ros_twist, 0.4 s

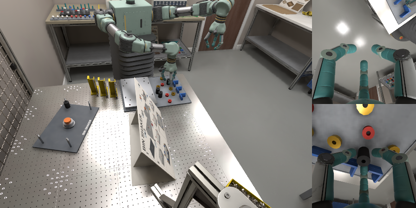R 486 117 42, 0 0 -100, -95 30 0, 38, tips 0 -27 146, 23 13 147, -23 13 146. L 556 366 295, 0 0 -100, -35 -94 0, 37, tips 0 27 146, 23 -13 147, -23 -13 146. Base. Camera 1354 -430 767, -64 34 -69, 42 91 6

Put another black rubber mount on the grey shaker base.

right_twist: {linear: {x: 0.000, y: 0.000, z: 0.000}, angular: {x: 0.00, y: 0.00, z: 0.00}}
right_gripper: {position: 0.019}
right_thumb: {thumb_x: 0.000, thumb_y: 0.021, thumb_z: 0.000}
right_index: {index_x: -0.017, index_y: -0.010, index_z: -0.003}
right_middle: {middle_x: 0.017, middle_y: -0.012, middle_z: -0.003}
left_twist: {linear: {x: 0.000, y: 0.000, z: 0.000}, angular: {x: 0.00, y: 0.00, z: 0.00}}
left_gripper: {position: 0.037}
left_thumb: {thumb_x: 0.000, thumb_y: 0.000, thumb_z: 0.000}
left_index: {index_x: 0.000, index_y: 0.000, index_z: 0.000}
left_middle: {middle_x: 0.000, middle_y: 0.000, middle_z: 0.000}
cmd_vel: {linear: {x: 0.000, y: 0.000}, angular: {z: 0.000}}
